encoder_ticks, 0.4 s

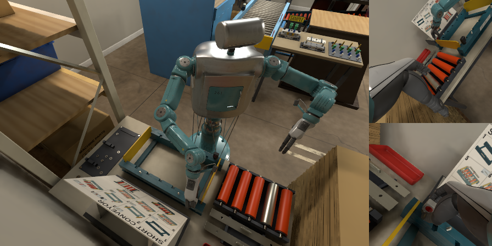R joints 69 25 -61 67 30 -67 68, 687 -210 96, 10 15 -98, 91 -42 3, 24, tips 15 27 124, 21 66 125, 3 66 125. L joints 72 63 -50 114 85 -73 2, 480 241 247, 0 0 -100, -70 71 0, 96, tips 15 12 123, 21 -106 124, 4 -106 125. Torso joints 306. Base. Camera 943 -273 941, -65 3 -76, 3 100 1
2837,2333,1350,2810,2392,1286,2826,24,15,27,124,21,66,125,3,66,125,2866,2759,1478,3347,3016,1219,2068,96,15,12,123,21,-106,124,4,-106,125,306,0,0,2048

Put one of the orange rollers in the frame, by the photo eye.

2839,2334,1352,2814,2393,1281,2825,34,15,22,124,21,71,125,4,71,125,2865,2759,1478,3347,3015,1219,2068,96,15,12,123,21,-106,124,4,-106,125,306,0,0,2048
